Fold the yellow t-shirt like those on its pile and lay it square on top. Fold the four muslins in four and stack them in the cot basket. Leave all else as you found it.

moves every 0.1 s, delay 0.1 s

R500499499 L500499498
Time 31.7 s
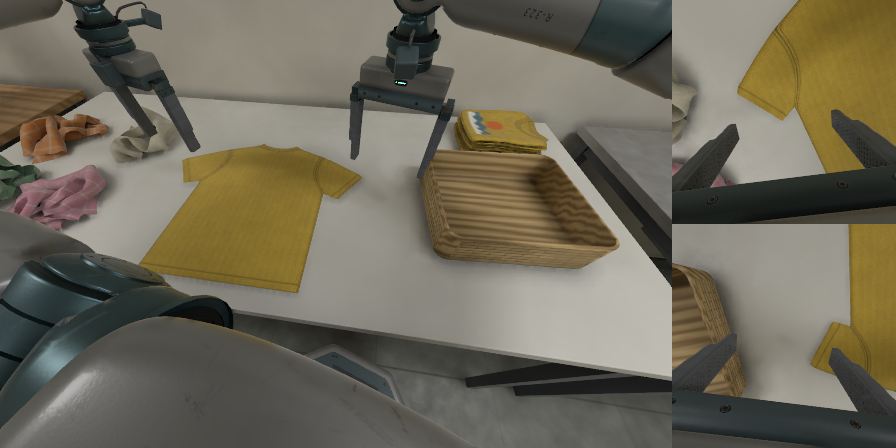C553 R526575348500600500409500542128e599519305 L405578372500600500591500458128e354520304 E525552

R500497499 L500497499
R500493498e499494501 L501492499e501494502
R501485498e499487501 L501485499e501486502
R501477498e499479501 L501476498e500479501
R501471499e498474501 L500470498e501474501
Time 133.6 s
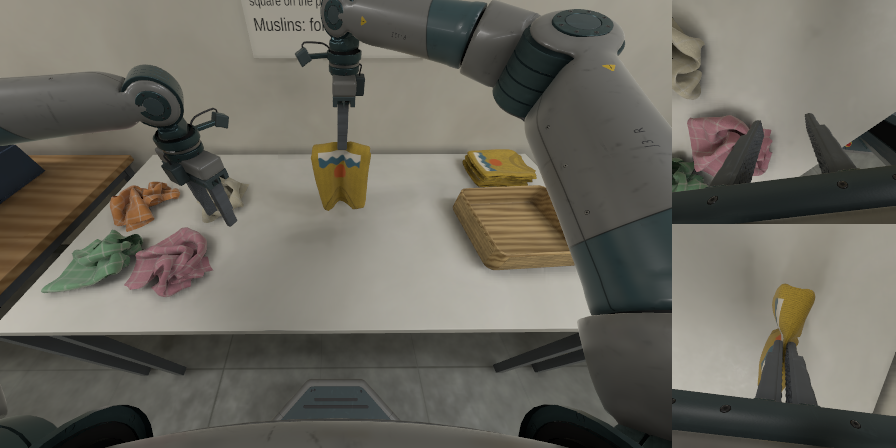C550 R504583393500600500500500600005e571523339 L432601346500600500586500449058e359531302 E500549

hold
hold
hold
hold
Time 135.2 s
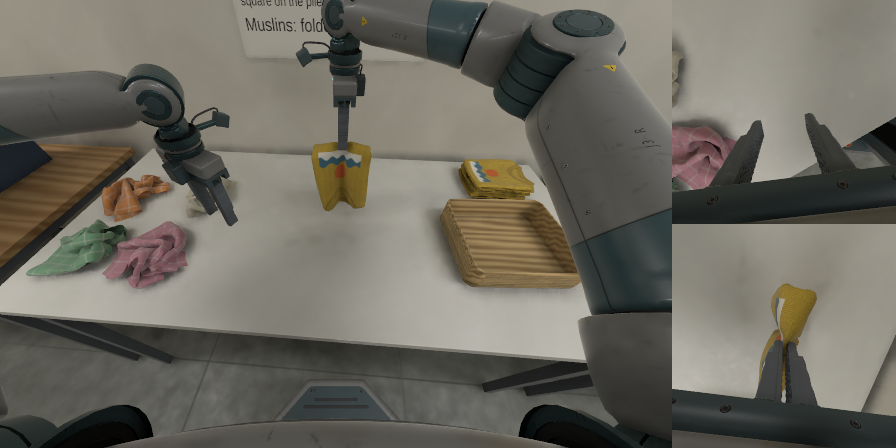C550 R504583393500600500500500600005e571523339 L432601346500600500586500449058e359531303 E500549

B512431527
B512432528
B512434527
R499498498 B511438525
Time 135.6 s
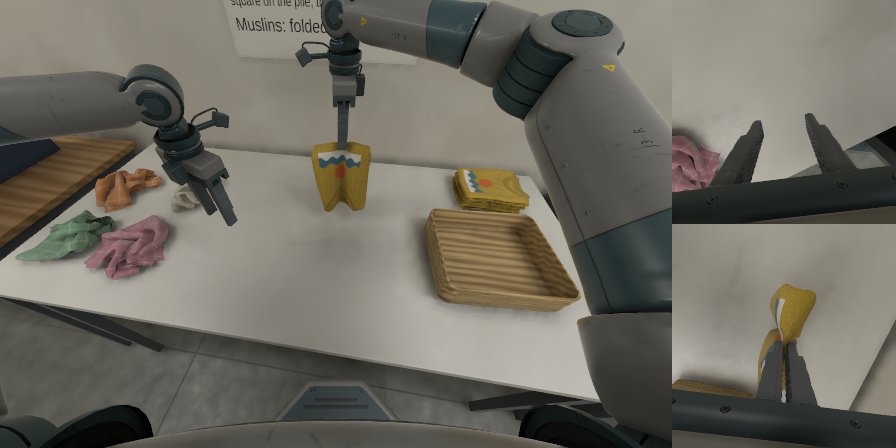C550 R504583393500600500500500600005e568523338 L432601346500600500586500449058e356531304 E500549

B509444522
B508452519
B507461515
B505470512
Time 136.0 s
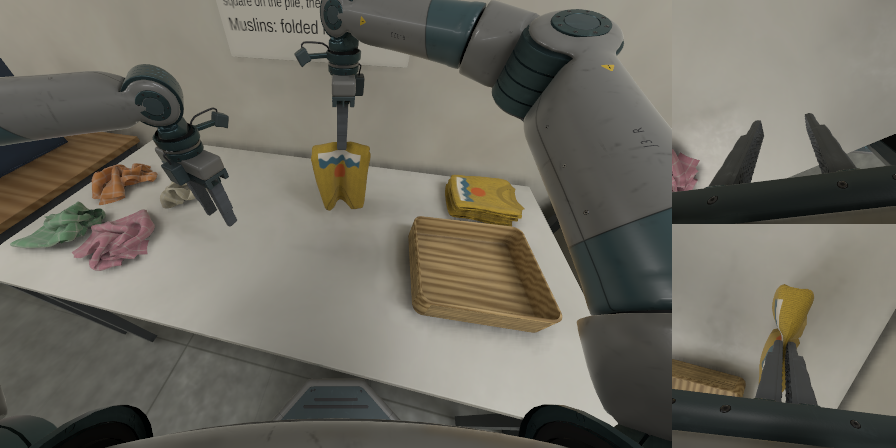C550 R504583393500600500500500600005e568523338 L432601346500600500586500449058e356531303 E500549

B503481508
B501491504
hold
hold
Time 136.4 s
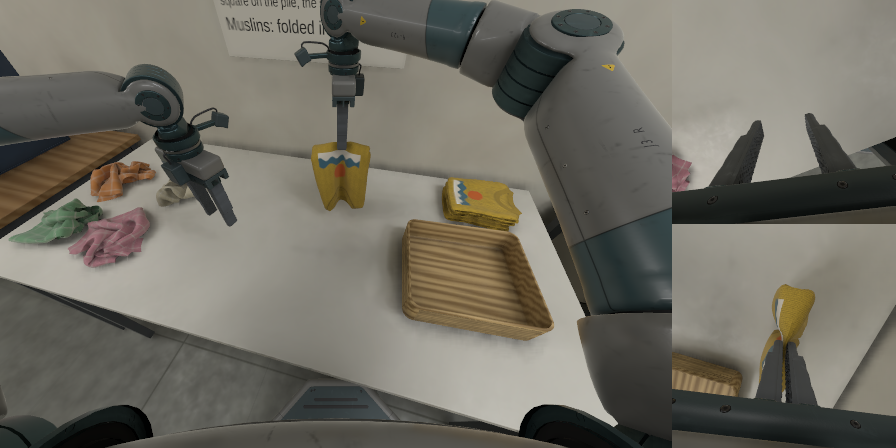C550 R504583393500600500500500600005e570523339 L432601346500600500586500449058e358531302 E500549

hold
hold
hold
hold
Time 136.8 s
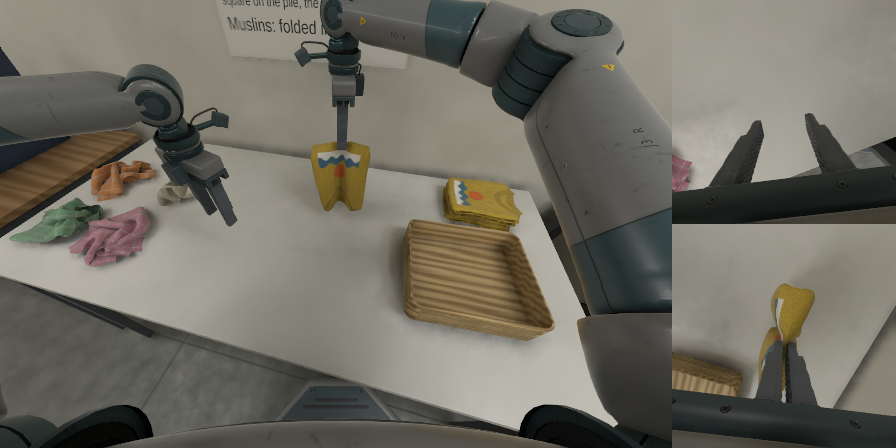C550 R504583393500600500500500600005e570523339 L432601346500600500586500449058e359531302 E500549

hold
hold
hold
hold
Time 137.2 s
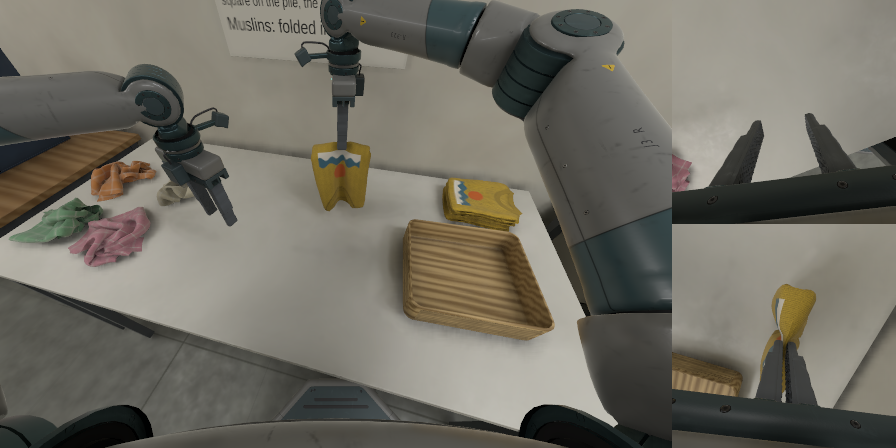C550 R504583393500600500500500600005e571523339 L432601346500600500586500449058e359531303 E500549

hold
hold
hold
hold
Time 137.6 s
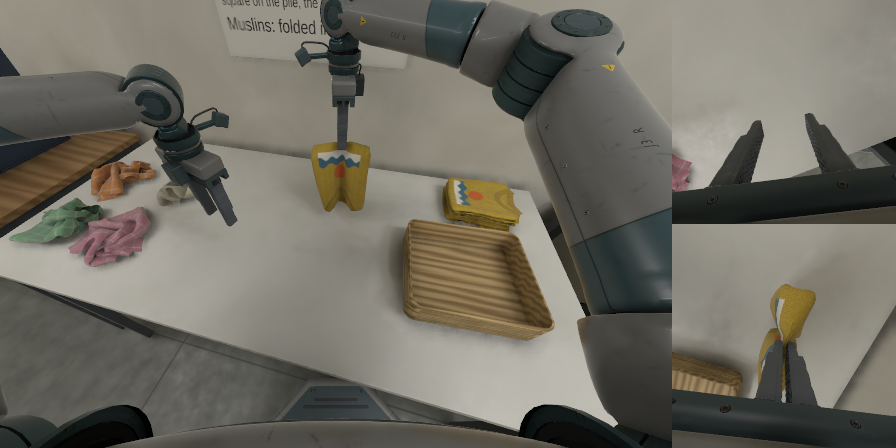C550 R504583393500600500500500600005e570523339 L432601346500600500586500449058e359531303 E500549

hold
hold
hold
hold
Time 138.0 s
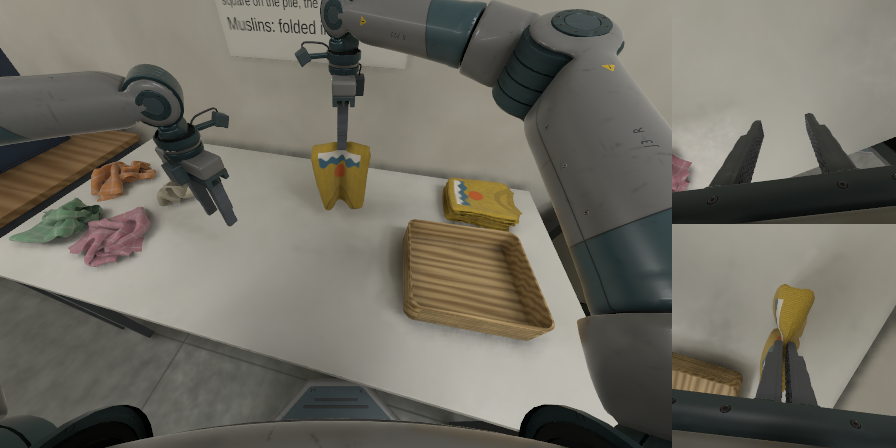C550 R504583393500600500500500600005e570523339 L432601346500600500586500449058e359531303 E500549

hold
hold
hold
hold
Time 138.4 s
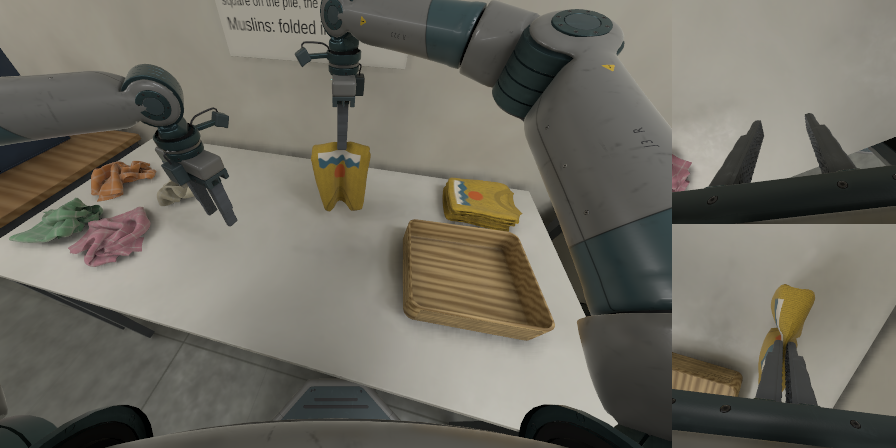C550 R504583393500600500500500600005e570523339 L432601346500600500586500449058e359531303 E500549

hold
hold
hold
hold
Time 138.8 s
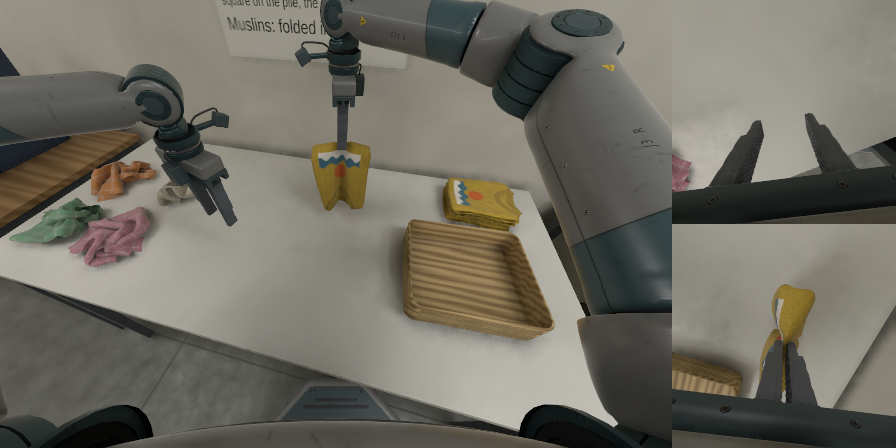C550 R504583393500600500500500600005e570523339 L432601346500600500586500449058e359531303 E500549

hold
hold
hold
hold
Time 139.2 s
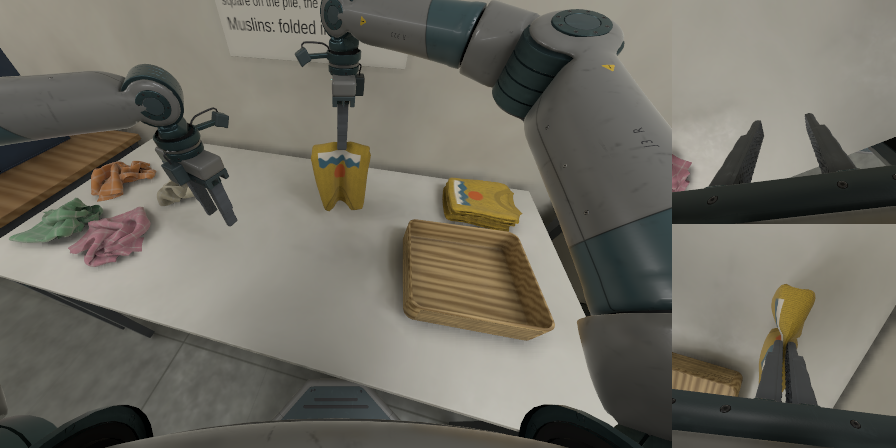C550 R504583393500600500500500600005e570523339 L432601346500600500586500449058e359531303 E500549

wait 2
R503498499500499500500
R506497499
R511494500500497500500
R516491500500495500500
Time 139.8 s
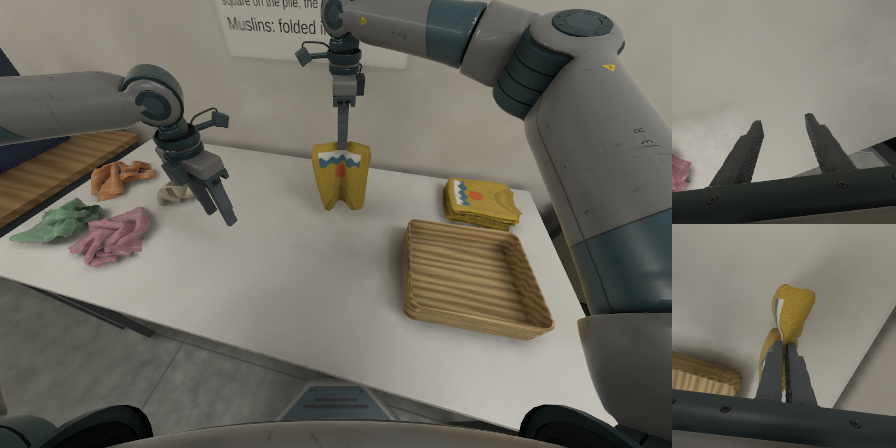C550 R504582393500600500500500600005e571523339 L432601346500600500586500449058e359531303 E500549

R522488501499493499500
R527486501499491499500
R534484502498490499500
R539482502498488499500
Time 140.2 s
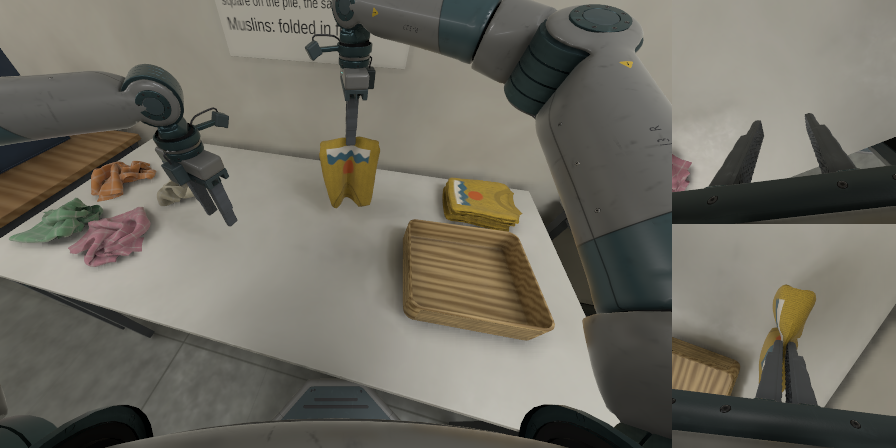C550 R511579393501600499492501600005e575521338 L432601346500600500586500449058e359531303 E500549

R544480502498486498500
R547480502498485498500
R549481502498484498500
R550483502498484498500
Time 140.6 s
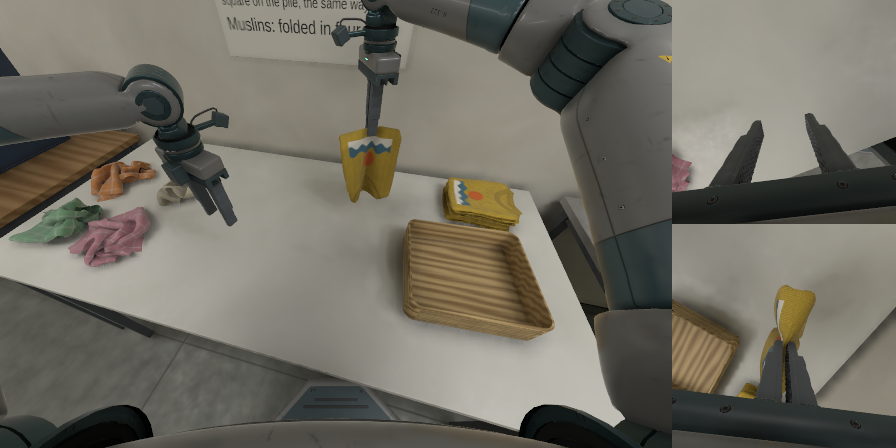C550 R525573395502600497477503597005e582519336 L432601346500600500586500449058e358531302 E500549

R551486502498484498500
R551489501498485498500
R550492500498485498500e522492489
R551494500498485498500e521489488
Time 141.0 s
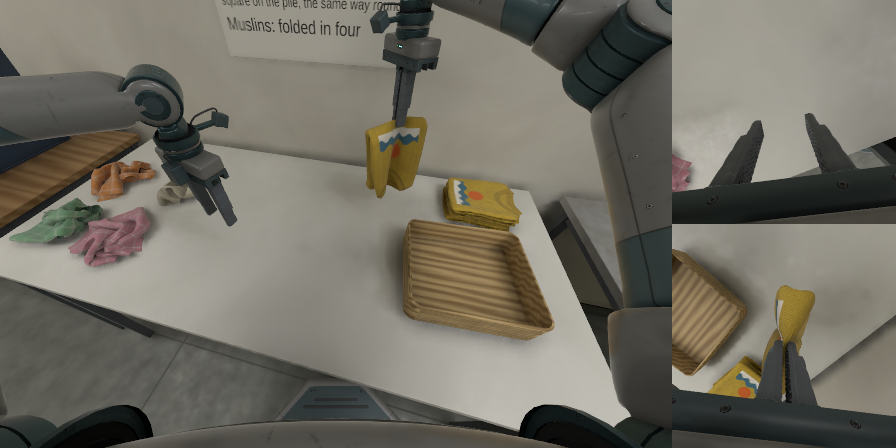C550 R539569396505600496461505592005e591518333 L432601346500600500586500449058e358531303 E500549

R551495500499484498500
R551496500498484498500
R552497501498484498500
R552498501498484498500e518499491
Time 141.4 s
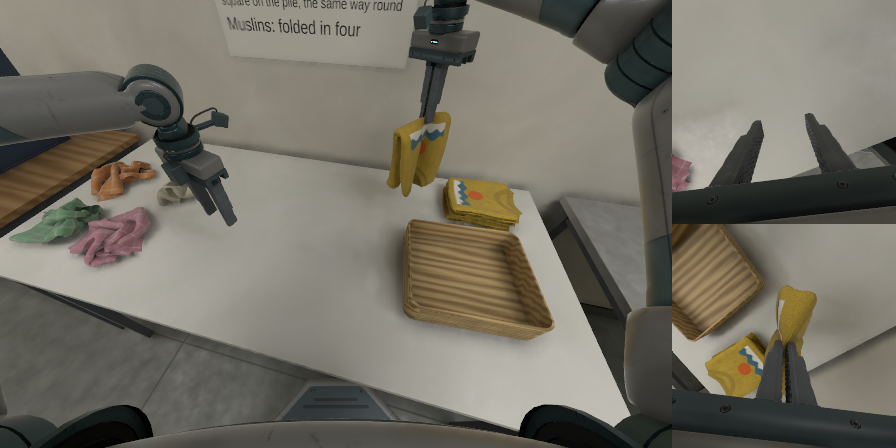C550 R559566396508600495443508582005e600515329 L432601346500600500586500449058e358531303 E500549

R552498501498484498500e518495488
R552497500498485498500e517495488
R552496499499485498500
R553498499499485497500
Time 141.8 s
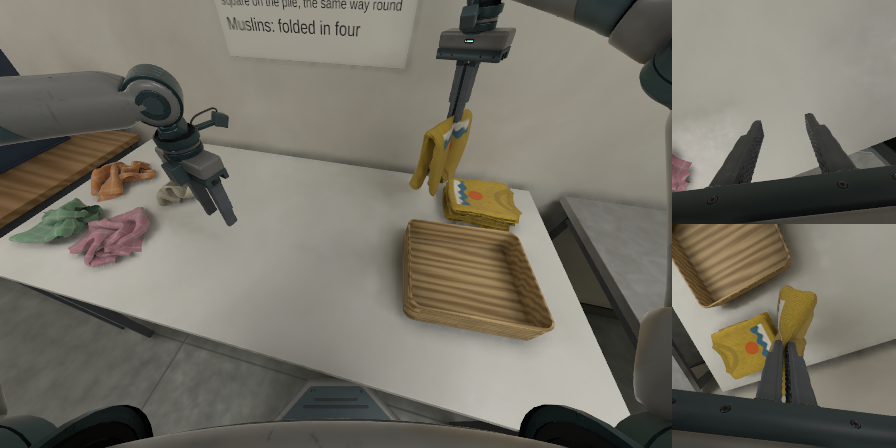C550 R576566397510599494429511569005e607514325 L432601346500600500586500449058e358531302 E500549

R553498498498484497500
R552498498498484498500
R552498496498484498500
R551498495498485498500
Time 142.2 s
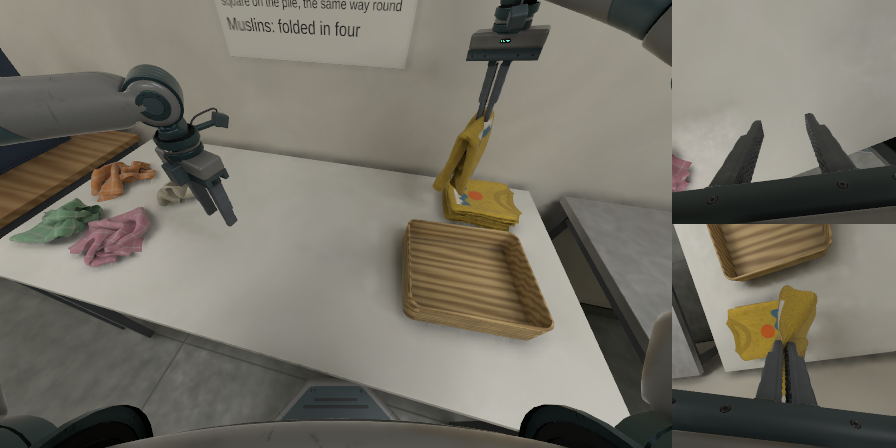C550 R594566397514599495417515554005e614515322 L432601346500600500586500449058e358531303 E500549

R551499494498486496500
R550499494497488494500
R549501493496490492500
R547501493495491491500
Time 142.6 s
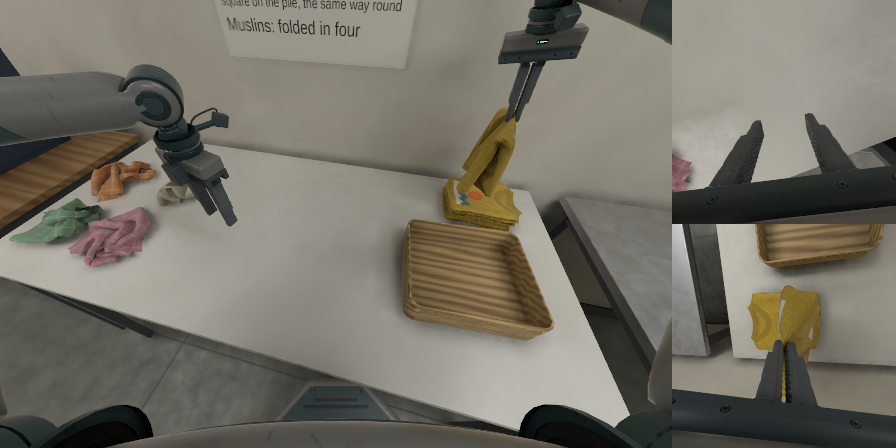C550 R612566396518598495410519539005e620516318 L432601346500600500586500449058e358531303 E500549

R542502493496492491500
R538502493496493492500
R533502493497495493500
R528502494497496494500
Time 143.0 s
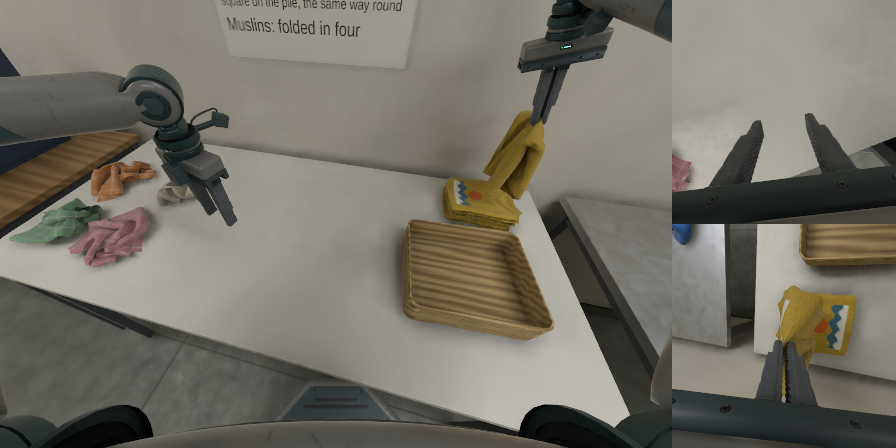C550 R627567394528596492409529528005e623517316 L432601346500600500586500449058e358531303 E500549

R523502494498496495500
R518501495498497496500
R512500496499498497500
R507500497
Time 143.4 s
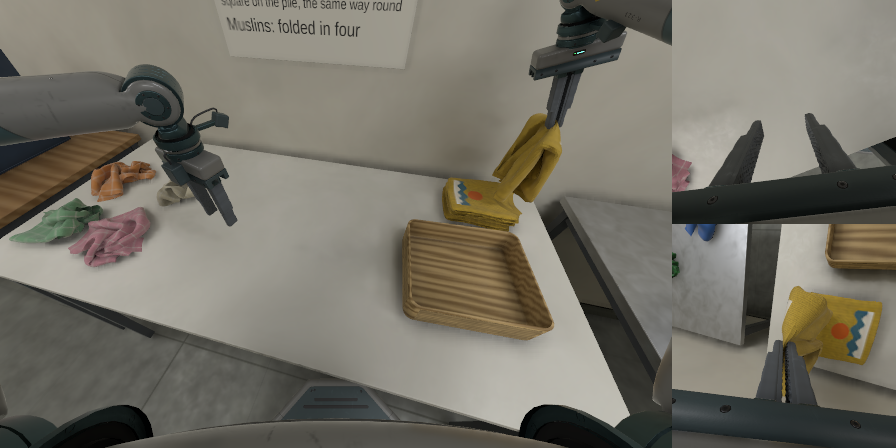C550 R636568392534593490409536523005e625518315 L432601346500600500586500449058e358531303 E500549

R503500498500499498500
hold
R500499499
hold
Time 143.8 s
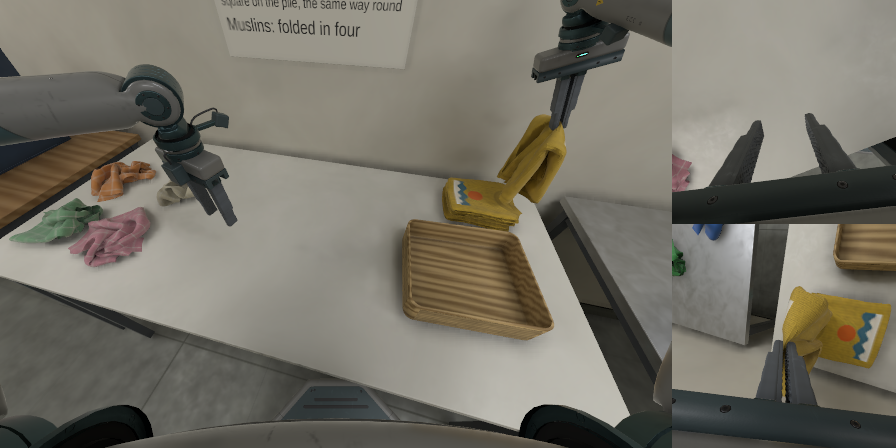C550 R638568392536593490410538522005e625518314 L432601346500600500586500449058e358531303 E500549

hold
hold
hold
hold
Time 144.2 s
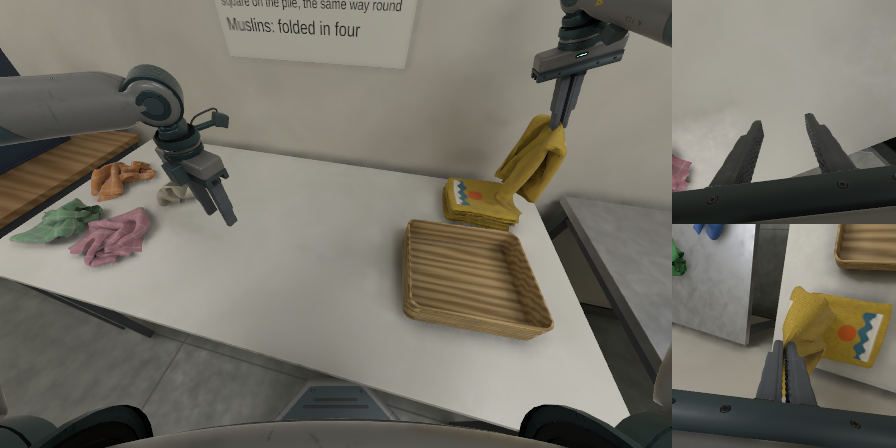C550 R638568392537593490410538522005e625518314 L432601346500600500586500449058e358531303 E500549

hold
hold
hold
hold
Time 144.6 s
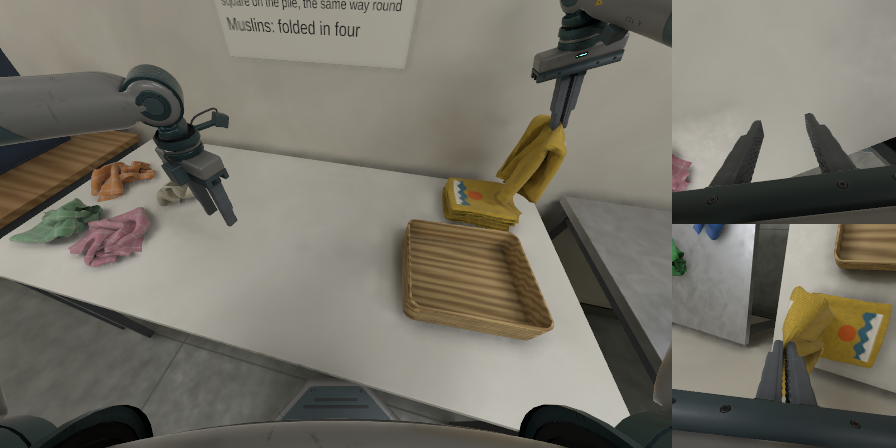C550 R638568392537593490410538522005e625518315 L432601346500600500586500449058e358531303 E500549

hold
hold
hold
hold
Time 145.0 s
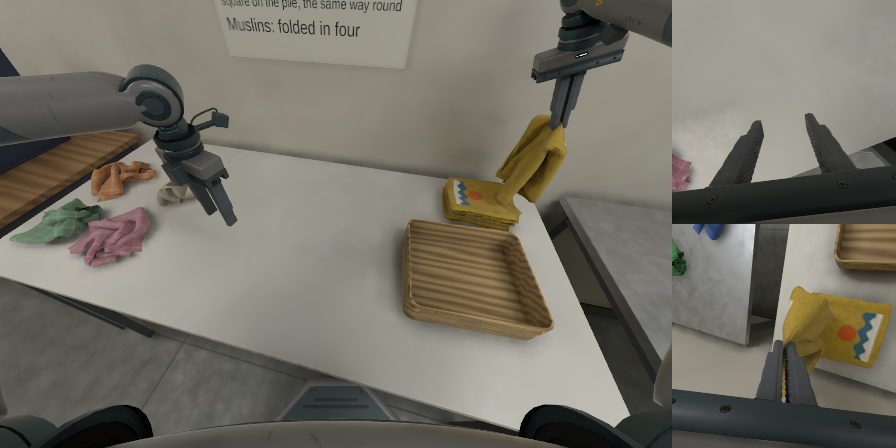C550 R638568392537593490410538522005e625518315 L432601346500600500586500449058e358531303 E500549

hold
R501498498
R503498498
R506499497500500499500
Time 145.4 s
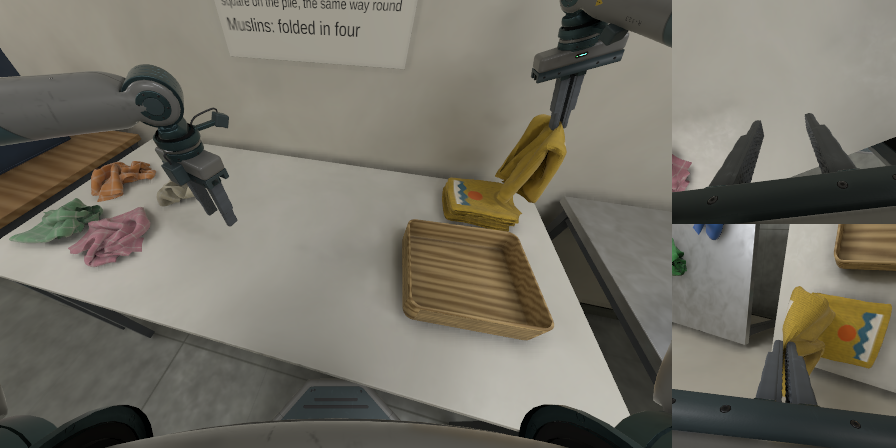C550 R638568392537593490410538522005e625518314 L432601346500600500586500449058e358531303 E500549

R508499497499500498500
R511500497499500497500e496499502
R514500497499500496500
R517501496499500495500
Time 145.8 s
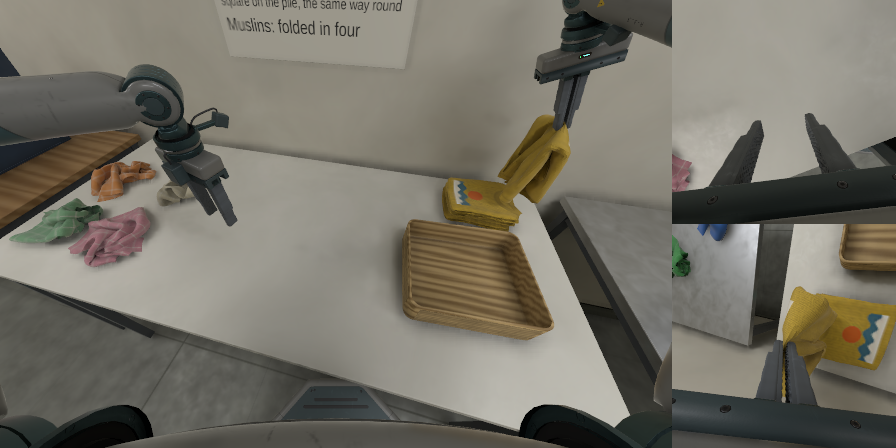C550 R641568392538592490411540521005e625518314 L432601346500600500586500449058e358531303 E500549

R518503495499500495500
R519505495499500494500
R518507495498500493500
R515509496498500493500
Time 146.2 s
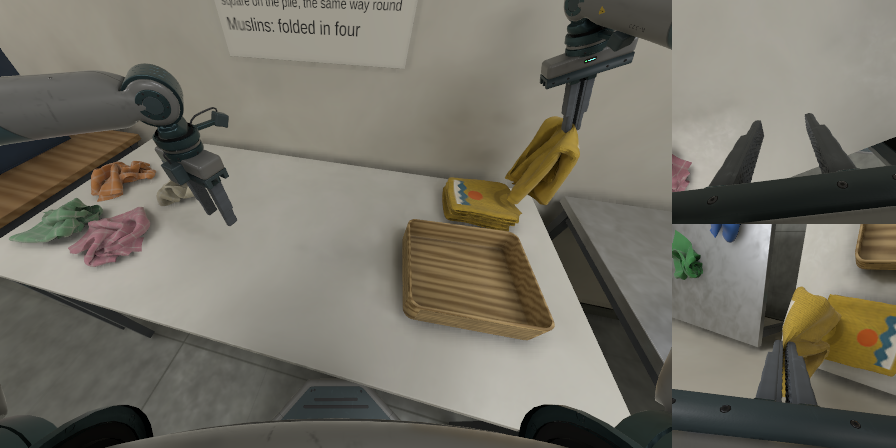C550 R647569391543589488413545521005e626518314 L432601346500600500586500449058e358531303 E500549

R513512496498500494500
R510516496499500495500
R507519496499500495500
R498519499499500495500
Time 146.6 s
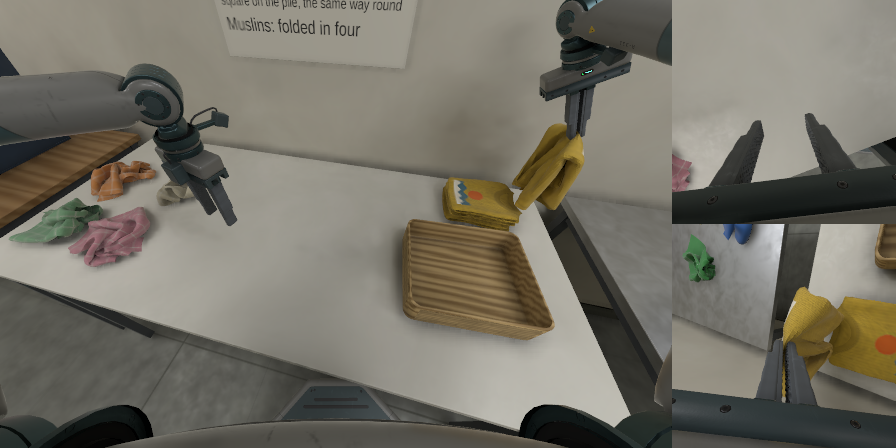C550 R652574390550586486417552520005e627520314 L432601346500600500586500449058e358531303 E500549

R491516501499500496500
R483513503499500496500
R480510504499500496500
R478509504499500496500
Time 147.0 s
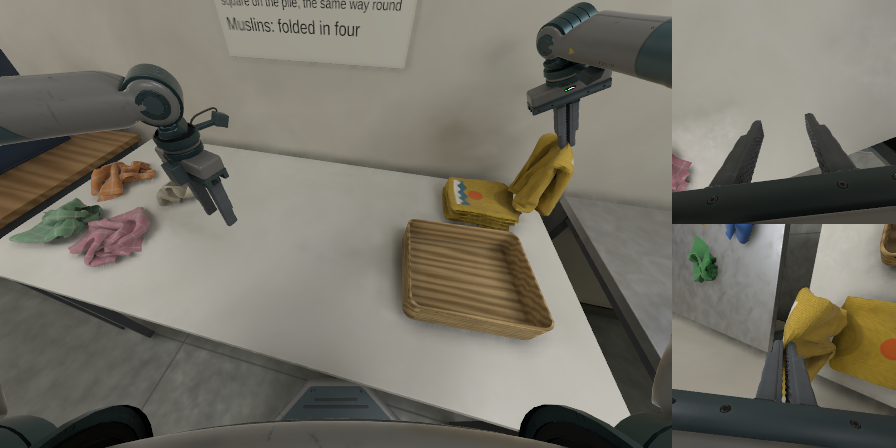C550 R650580390554583485419556519005e627523315 L432601346500600500586500449058e358531303 E500549

R478508504499500497500
R478507504499500497500
R478506503
R478507504500500497500
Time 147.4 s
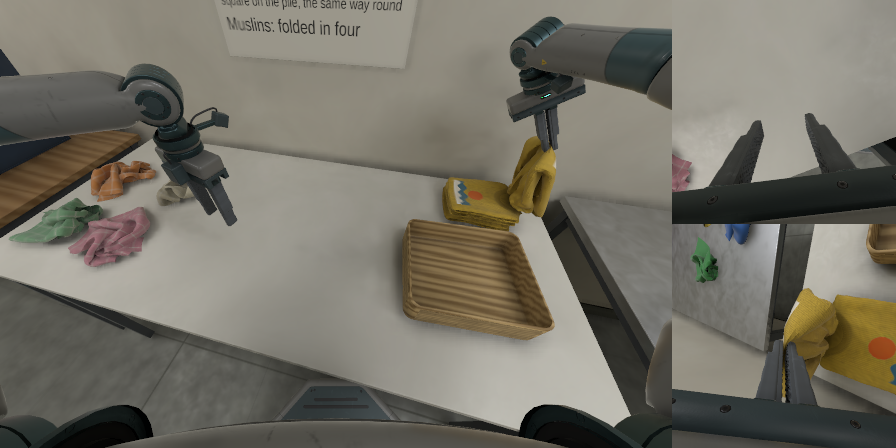C550 R643583392558580484422560519005e623524319 L432601346500600500586500449058e358531303 E500549

R478508504500500497500
R479509504499500497500
R479509504499500497500
R480510504499500497500
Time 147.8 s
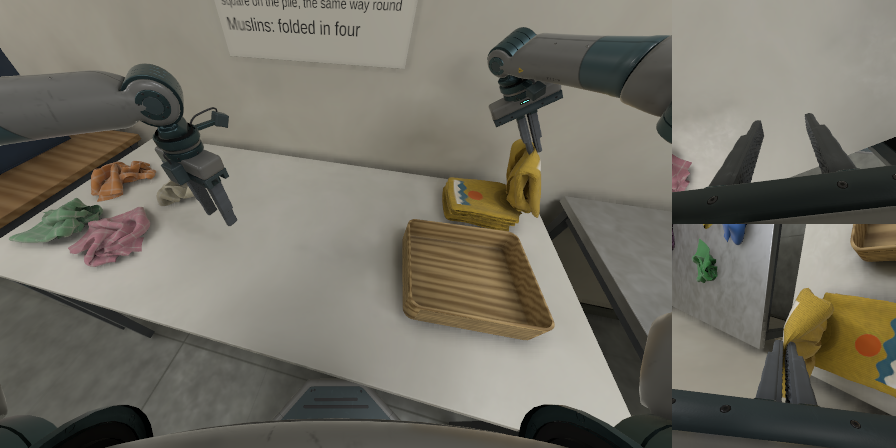C550 R636586394560578484424562518005e618526323 L432601346500600500586500449058e358531303 E500549

R480510504499500497500
R481511504499500497500
R481511504
R481512504500500497500
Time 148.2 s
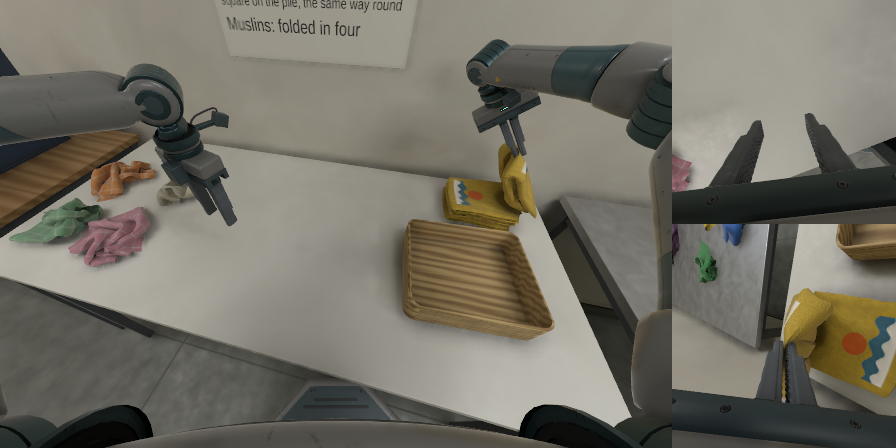C550 R629590396563575483427566517005e613528327 L432601346500600500586500449058e358531303 E500549

R482512503
R483512503500499497500
R485511502499500498500
R486511502499500498500
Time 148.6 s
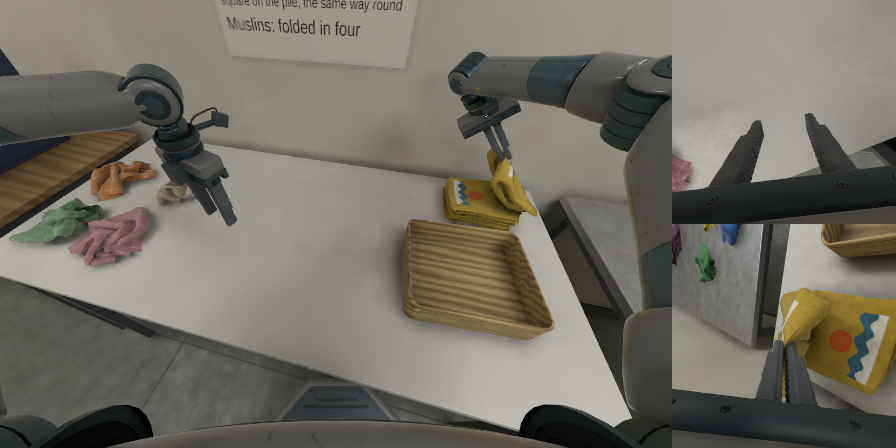C550 R622595397566573482429568517005e608531330 L432601346500600500586500449058e358531302 E500549

R488511501
R490509501500500498500
R491508501
R493506500
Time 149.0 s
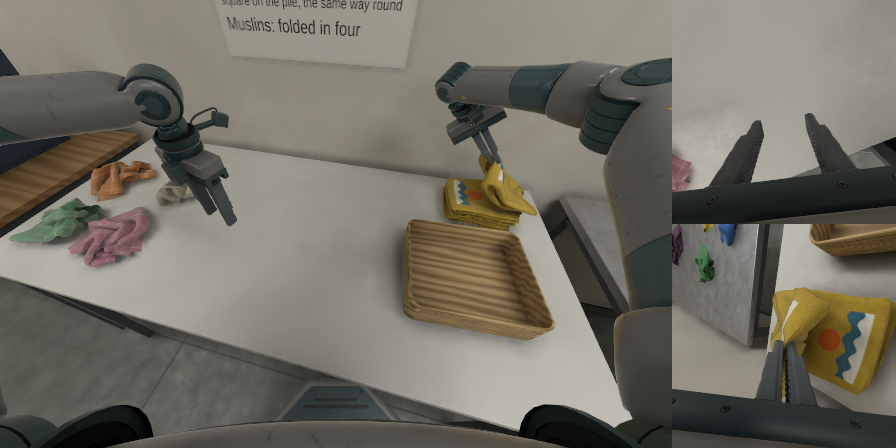C550 R618599398567572482430570516005e604533332 L432601346500600500586500449058e358531302 E500549

R495505500
R497503500
R498501500
R499500499500500499500
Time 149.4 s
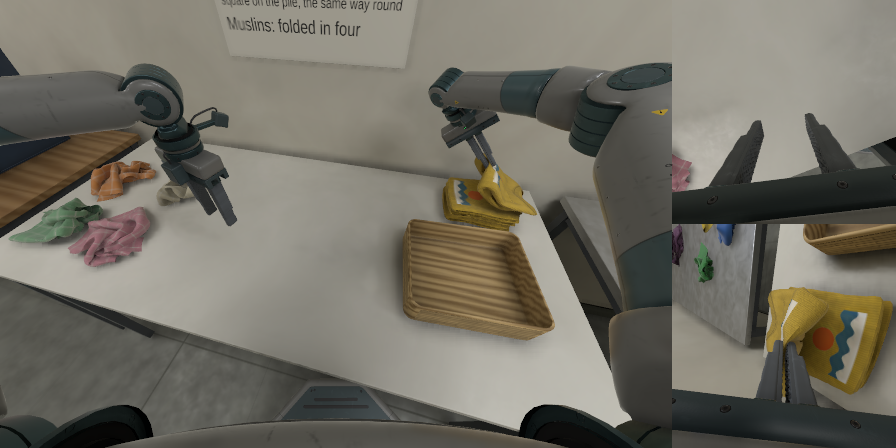C550 R616601399568571482431570516005e602535334 L432601346500600500586500449058e358531302 E500549

hold
hold
hold
hold
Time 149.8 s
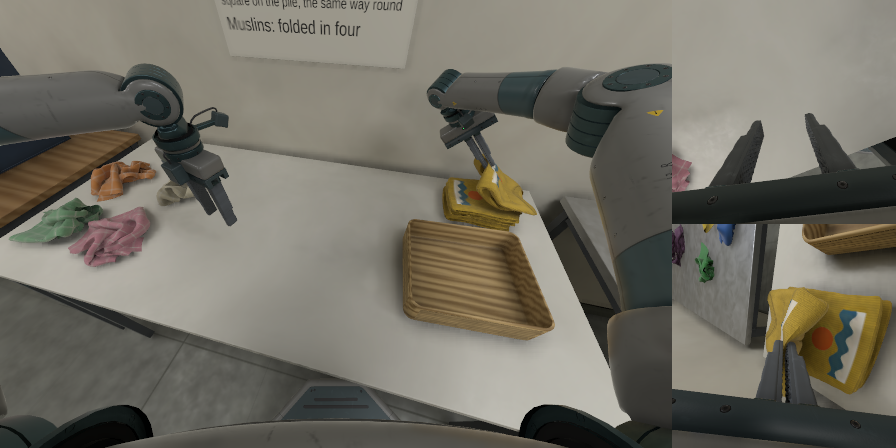C550 R615601399568571482431571516005e601535334 L432601346500600500586500449058e358531302 E500549

R499500499
R498501499
R495504500
R493506500
R491510501
R490512501
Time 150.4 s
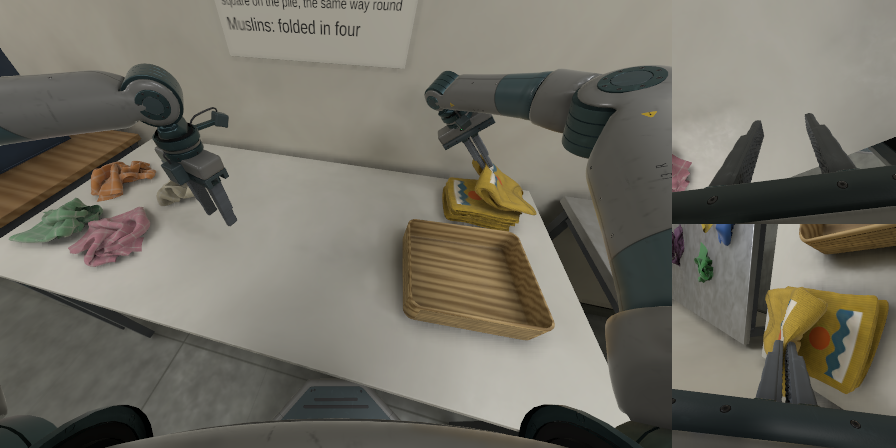C550 R614603399568571482431571516005e600536334 L432601346500600500586500449058e358531303 E500549

R489513502
R489513502
R489513502
R490514501
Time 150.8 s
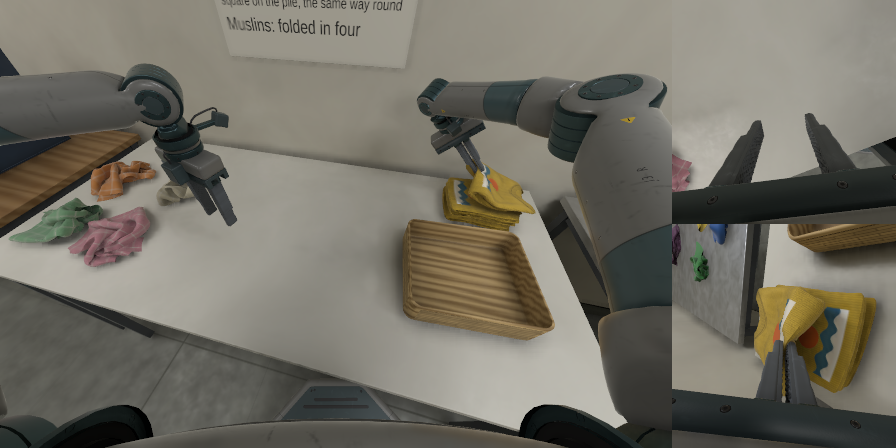C550 R610607400568570481431571516005e597539336 L432601346500600500586500449058e358531302 E500549

R490514501
R490514501
R491515501
R491516501
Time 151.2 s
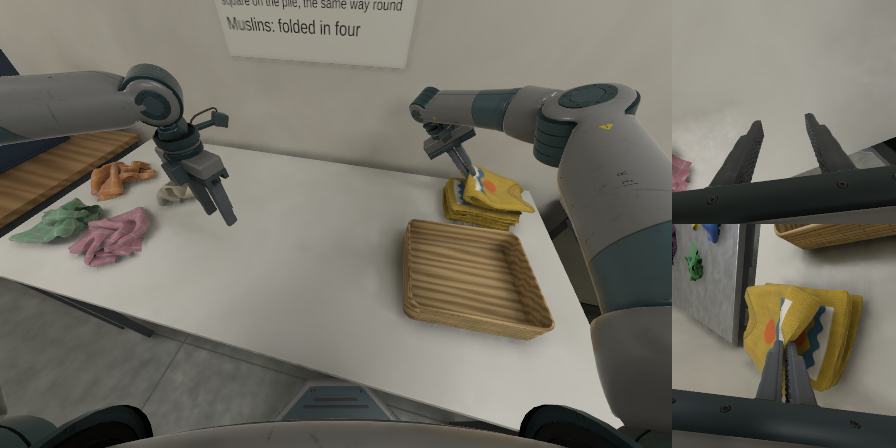C550 R607612401568570481431571516005e594542338 L432601346500600500586500449058e358531302 E500549

R491515501
R491515501
R492515500
R493515500
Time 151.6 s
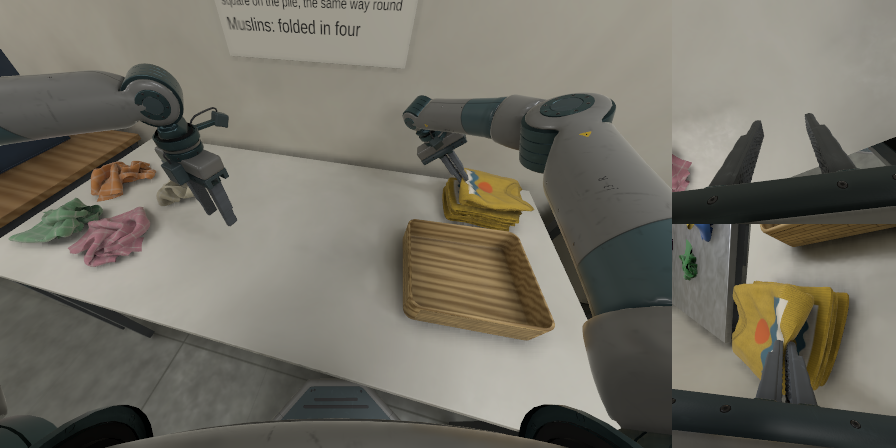C550 R604618402568570481431571516005e590546339 L432601346500600500586500449058e358531302 E500549

R495512500
R496510500
R497507499
R498504499
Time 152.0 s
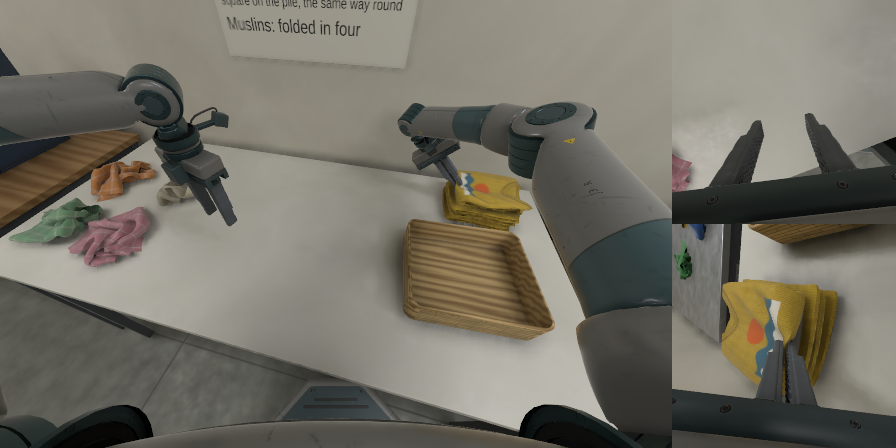C550 R601623402569570481431571516005e588549340 L432601346500600500586500449058e358531302 E500549

hold
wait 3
R500500499
R499500499
R498500499
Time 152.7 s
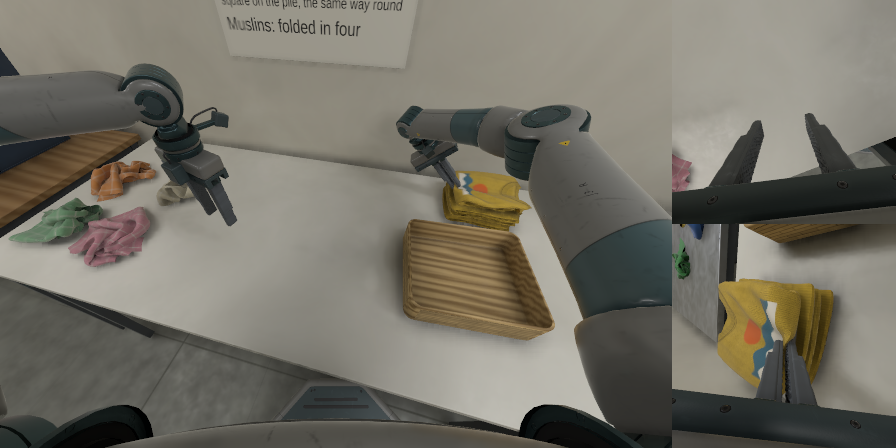C550 R601624403569570481431571516005e587550340 L432601346500600500586500449058e358531302 E500549

R497499499500500500503
R499499498
R500498498500500501511
R502497498
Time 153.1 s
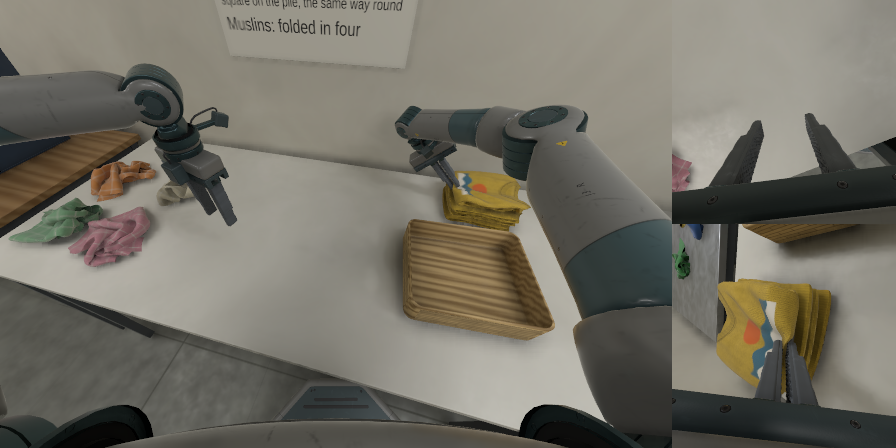C550 R600624403569570481432571516017e587550340 L432601346500600500586500449058e358531302 E500549

R503496498500500500511
R504496498
R504496498500500500506
R504496498
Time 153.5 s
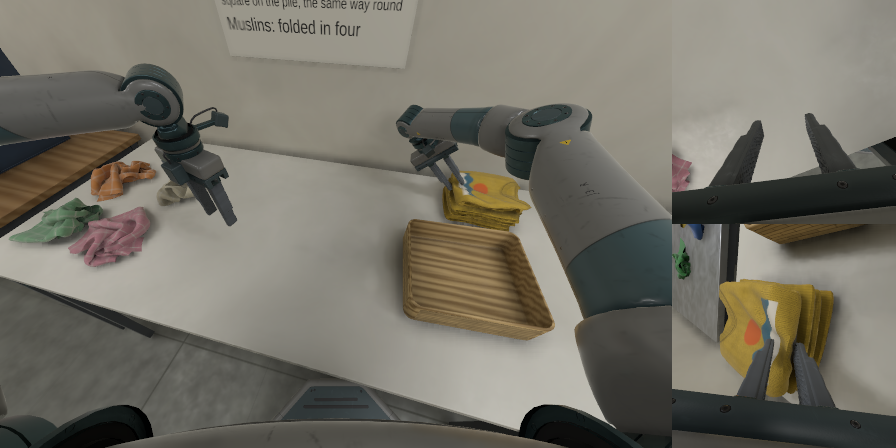C550 R601623402568570481431571516034e587550340 L432601346500600500586500449058e358531302 E500549

hold
R499497499
R493496500501501501500
R485492502503502502500
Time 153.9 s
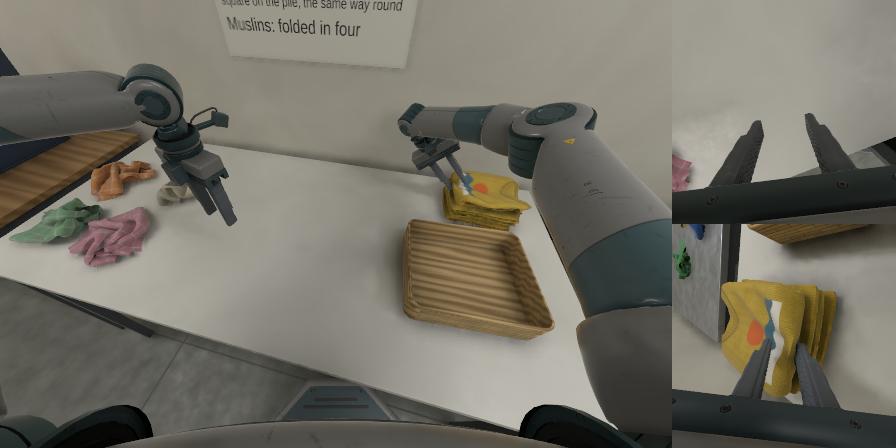C550 R601622402568571481431571516034e588549340 L432601346500600500586500449058e358531302 E500549

R479489504504503502500
R475485504504503503500
R474482503504504503500
R474478501504504504500
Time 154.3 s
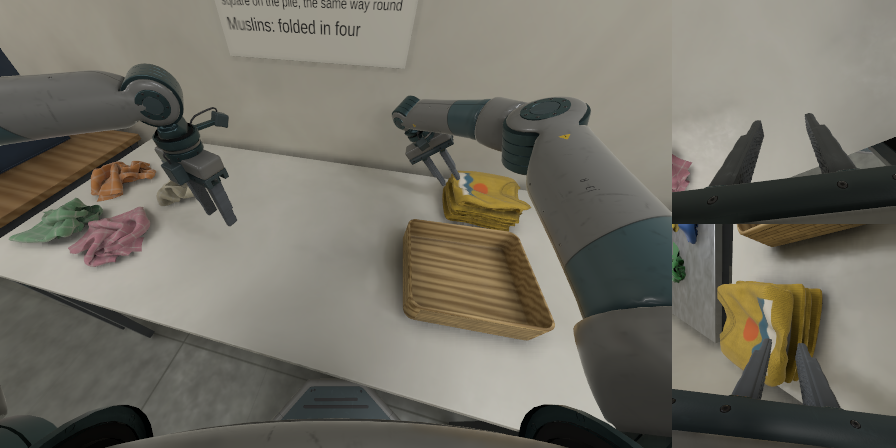C550 R594619404566573482430568521034e585548341 L432601346500600500586500449058e358531302 E500549

R475476499505504504500
R476475496505504504500
R477476493505504504500
R478477490505504504500e498479499
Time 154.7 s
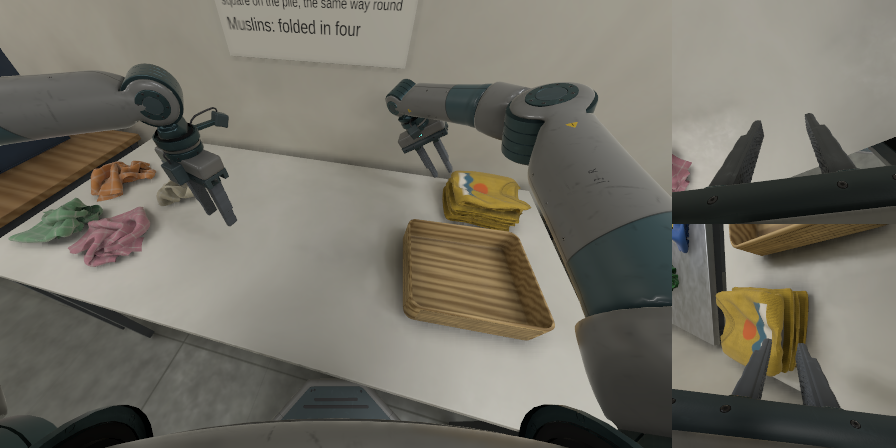C550 R586612404562577483428564527034e583543341 L432601346500600500586500449058e358531302 E500549

R479479486504504504500e499474497
R481480484504504503500
R483483483503504503500
R488488485502503503500
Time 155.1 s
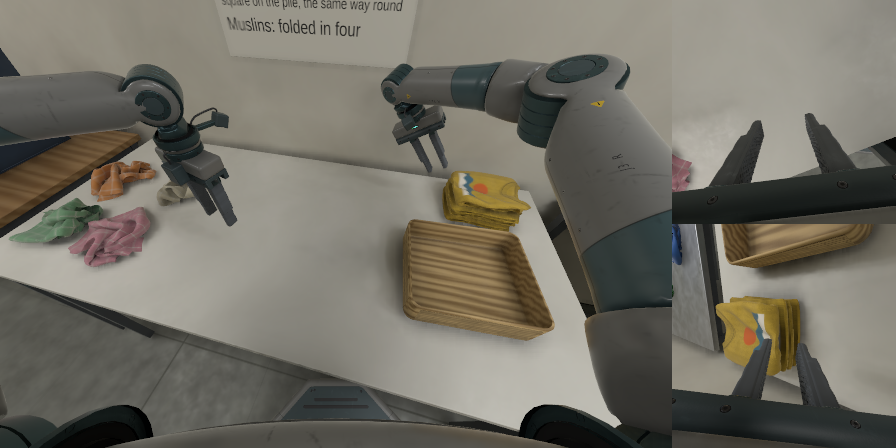C550 R578604400558580485427559535034e584534339 L432601346500600500586500449058e358531303 E500549

R493492489501502502500e500490498
R497496493e498494499
hold
hold
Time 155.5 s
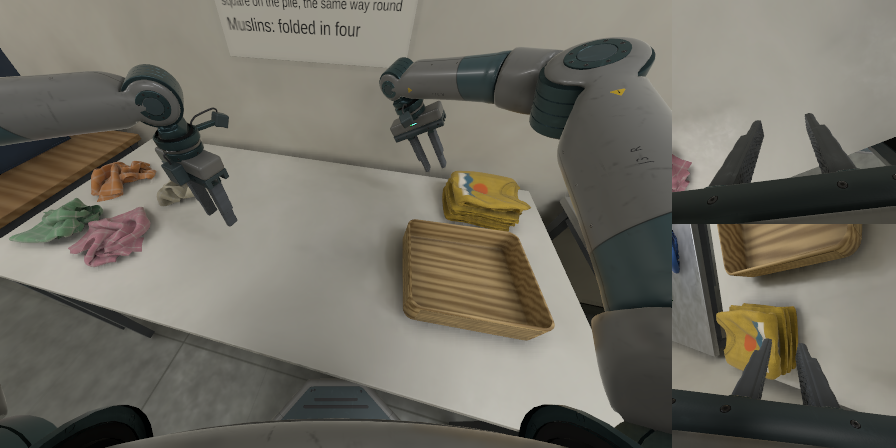C550 R575601397556582485427557537034e586529338 L432601346500600500586500449058e358531303 E500549

hold
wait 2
R503499498501501501503
R505500498501500502509
R511500496501500504500
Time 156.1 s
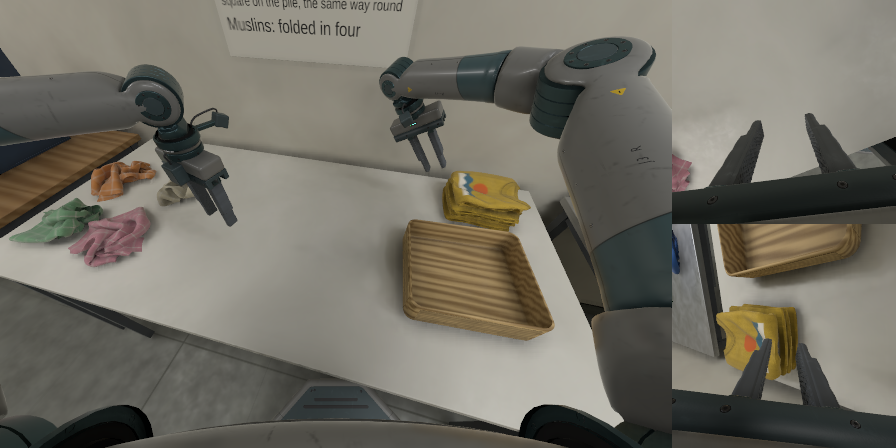C550 R575601397556582485427557537036e586529338 L432601346500600500586500449058e358531303 E500549

R516501495502499506510
R523501493502500509500
R527502491503499512513
R531504490503499513500
